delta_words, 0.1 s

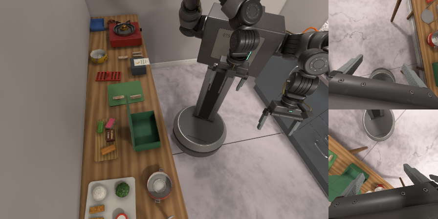R 284 536 525, 0 100 0, 94 0 -35, 110. L 484 611 344, -7 93 -37, -98 0 20, 110. Base. Camera 931, 3 82 58, 100 -4 0

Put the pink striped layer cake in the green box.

R near 1 tipaway 0 L right 0 B561500500
